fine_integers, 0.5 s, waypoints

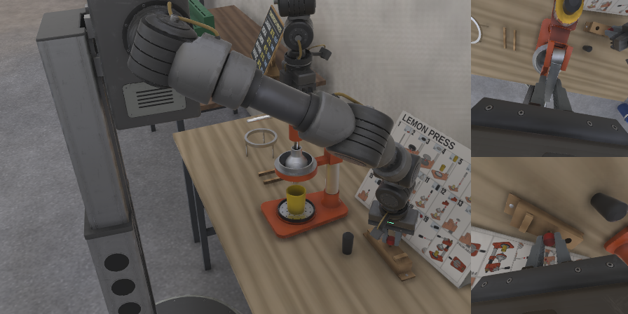R 585 -215 63, 17 20 -97, -77 64 0, 20. L 410 17 359, 0 0 -100, 8 -100 0, 15. Base. Camera 24 -1080 973, 16 82 -54, 97 -23 -6
58459,-21536,6257,-12241,26271,1678,2015,40961,1679,35942,31349,1180,-14,1527,0,0,0

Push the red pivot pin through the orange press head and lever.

58429,-21576,7284,-12234,26263,1667,0,40979,1647,35358,31348,1180,-7,5,-9,1,2
